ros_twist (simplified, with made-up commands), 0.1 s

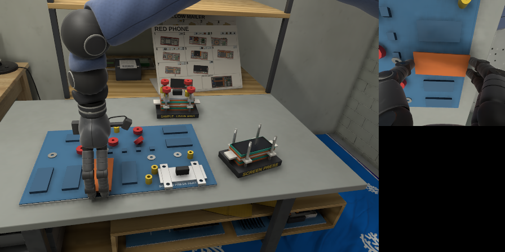R 726 126 31, 1 0 -100, -90 44 -1, 123, tips 0 -75 177, 15 71 178, -15 71 178. Base. Camera 170 296 522, 66 -54 -52, -60 -80 7

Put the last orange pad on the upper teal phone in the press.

twist: {linear: {x: 0.001, y: 0.001, z: 0.039}, angular: {x: 0.00, y: 0.00, z: 0.00}}
gripper: {position: 0.108}
thumb: {thumb_x: 0.000, thumb_y: 0.000, thumb_z: 0.000}
index: {index_x: 0.000, index_y: 0.000, index_z: 0.000}
middle: {middle_x: 0.000, middle_y: 0.000, middle_z: 0.000}
cmd_vel: {linear: {x: 0.000, y: 0.000}, angular: {z: 0.00}}
